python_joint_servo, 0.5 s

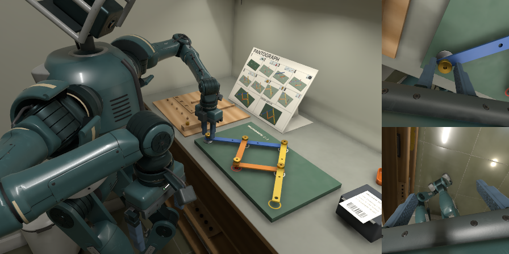R joints 126 81 -114 132 -78 95 -106, 311 -312 231, -1 0 -100, -38 -92 0, 110. L joints 76 77 -101 132 71 -75 113, 304 292 57, 0 0 -100, 82 -57 0, 34. Torso joints 400. Base. Camera 466 -663 676, -20 83 -52, 97 22 -3
right.servo_j([2.202, 1.411, -1.988, 2.312, -1.355, 1.663, -1.857])
right.gripper.move(0.110)
left.servo_j([1.333, 1.338, -1.754, 2.304, 1.246, -1.309, 1.976])
left.gripper.move(0.034)
torso.move(0.400)
base.move(0.000, 0.000, 0.000)

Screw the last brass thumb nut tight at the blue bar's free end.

right.servo_j([2.201, 1.412, -1.988, 2.312, -1.356, 1.662, -1.858])
left.servo_j([1.343, 1.340, -1.766, 2.308, 1.247, -1.305, 2.577])
left.gripper.move(0.000)
